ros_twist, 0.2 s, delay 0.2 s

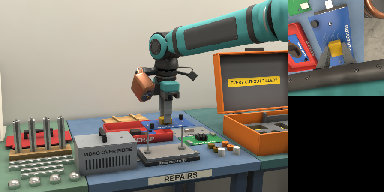R 578 114 132, 0 0 -100, -98 18 0, 29. Camera -357 670 454, 87 -45 -23, -46 -89 0

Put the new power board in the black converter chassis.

twist: {linear: {x: 0.001, y: 0.000, z: -0.128}, angular: {x: 0.00, y: 0.00, z: 0.00}}
gripper: {position: 0.019}
